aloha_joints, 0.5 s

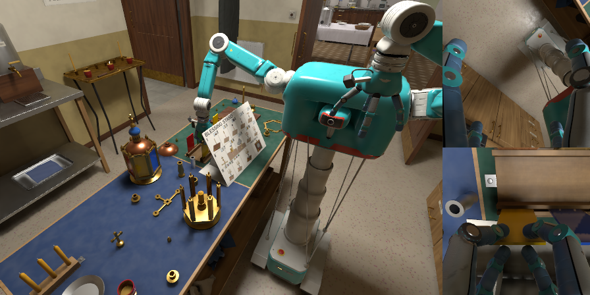R joints 42 118 -95 119 -87 36 54, 187 -582 930, 0 -1 -100, -69 72 0, 24, tips 0 -20 122, 19 0 122, 0 18 123, -19 0 122. L joints 114 35 -59 75 -67 115 -17, 414 67 1359, 0 0 -100, 0 -100 0, 126, tips 0 73 123, 73 0 123, 0 -73 123, -73 0 123. Torso joints 544. Base. Camera 1020 6 1645, -69 -40 -60, -50 87 -1
[1.988, 0.618, -1.026, 1.304, -1.165, 2.008, -0.295, 1.00, 0.000, 0.073, 0.123, 0.073, 0.000, 0.123, 0.000, -0.073, 0.123, -0.073, 0.000, 0.123, 0.733, 2.054, -1.652, 2.069, -1.518, 0.620, 0.939, 0.19, 0.000, -0.020, 0.122, 0.019, 0.000, 0.122, 0.000, 0.018, 0.123, -0.019, 0.000, 0.122, 0.544, 0.000, 0.000, 0.000]

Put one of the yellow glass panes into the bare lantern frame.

[1.988, 0.618, -1.027, 1.304, -1.165, 2.008, -0.295, 1.00, 0.000, 0.073, 0.123, 0.073, 0.000, 0.123, 0.000, -0.073, 0.123, -0.073, 0.000, 0.123, 0.721, 2.033, -1.659, 2.057, -1.538, 0.601, 0.957, 0.12, 0.000, -0.017, 0.122, 0.016, 0.000, 0.121, 0.000, 0.015, 0.122, -0.015, 0.000, 0.122, 0.544, 0.000, 0.000, -0.001]
